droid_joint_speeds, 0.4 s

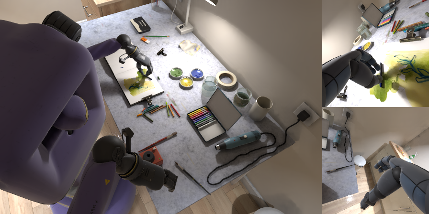R joints 80 24 -73 116 45 -102 79, 475 -63 1053, 0 0 -100, 100 0 0, 83, tips 17 -11 104, 26 92 107, 7 92 107. L joints -28 12 51 116 52 -68 -33, 225 523 810, 0 0 -100, -99 -12 0, 12, tips 17 -26 105, 26 -54 107, 7 -54 107. Torso joints 371. Camera 533 -221 1681, -15 53 -83, 96 29 1

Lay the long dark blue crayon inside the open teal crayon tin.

[0.00, 0.00, 0.00, 0.00, 0.00, 0.00, 0.00, 0.00, 0.000, 0.000, 0.000, 0.000, 0.000, 0.000, 0.000, 0.000, 0.000, -0.09, 0.05, -0.07, -0.02, 0.03, 0.12, 0.05, 0.84, 0.000, 0.000, 0.000, 0.000, 0.000, 0.000, 0.000, 0.000, 0.000, -0.002]
